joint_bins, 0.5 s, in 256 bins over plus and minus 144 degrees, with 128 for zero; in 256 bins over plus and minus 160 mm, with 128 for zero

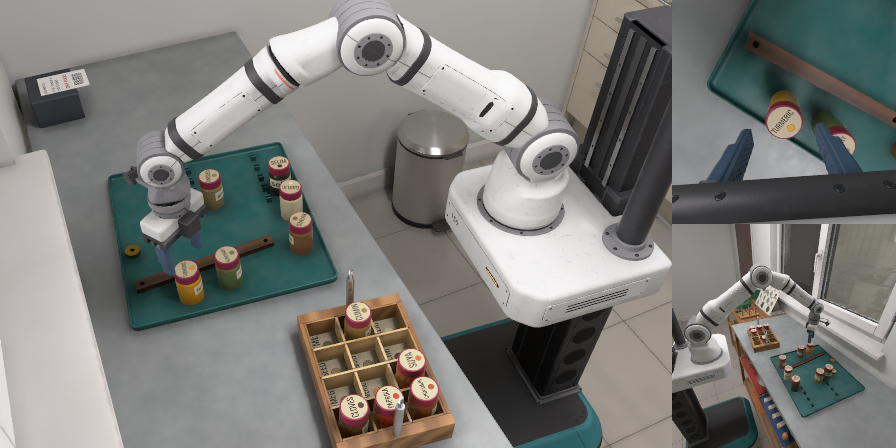R joints 7 47 78 0 55 43, 696 -80 125, -1 0 -100, -77 -64 0, 64. Torso joints 537. Base. Camera 714 812 1071, -23 -66 -71, -95 32 0

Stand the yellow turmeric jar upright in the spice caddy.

128 129 128 128 127 128 149 128 128 128 128
